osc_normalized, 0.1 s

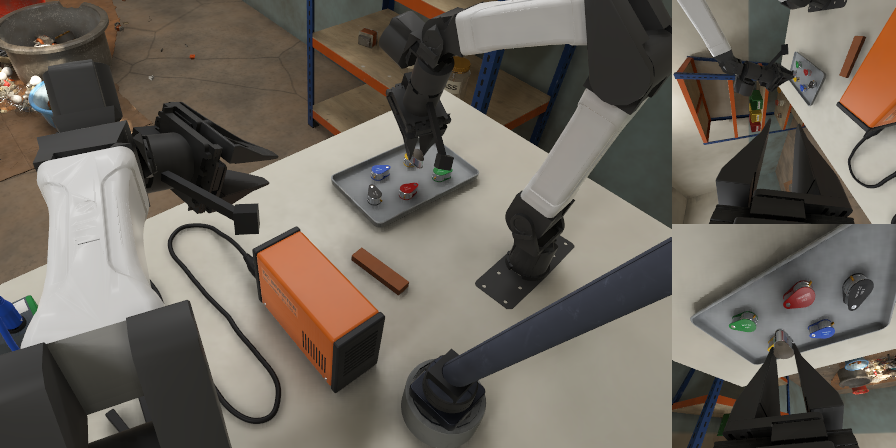R 324 -315 66, 29 -18 -94, 41 91 -5, 24. L 278 50 259, 11 -91 -39, 4 40 -92, 33. Camera -106 310 649, 49 -49 -72, -68 -73 3

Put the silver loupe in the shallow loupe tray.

[0.000, -0.006, -0.019, -0.007, 0.010, -0.027, 0.64, 0.000, 0.000, 0.000, 0.000, 0.000, 0.000, 0.13]
